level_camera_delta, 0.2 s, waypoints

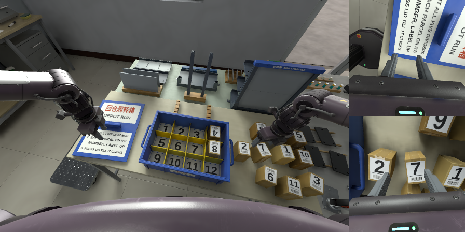R 408 597 274, -1 100 0, 99 0 12, 72. L -324 549 304, 0 100 0, 0 0 100, 40. Base. Head 0 54. Camera 1512, 0 81 58, 100 0 0

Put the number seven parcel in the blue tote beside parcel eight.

R522502490500496499500 L500500500 B500500500
